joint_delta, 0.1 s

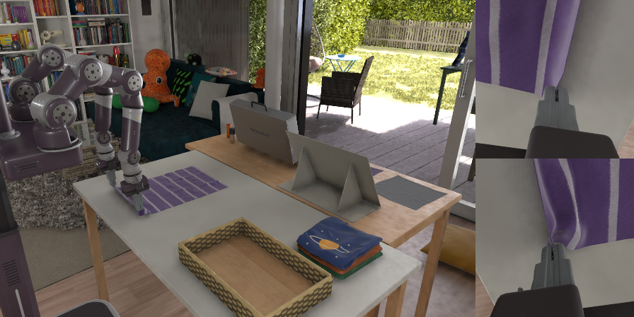R joints -12 47 51 94 0 -17 -79, 319 -136 846, 8 2 -100, 100 0 8, 1. L joints -10 44 57 88 1 -13 -81, 325 144 845, 6 -1 -100, -100 0 -6, 2. Torso joints 868. Base. Camera -221 -1433 1602, 58 72 -38, 78 -63 0

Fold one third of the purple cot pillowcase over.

R507475477512489552504501 L504476479512499546497498 B500500500
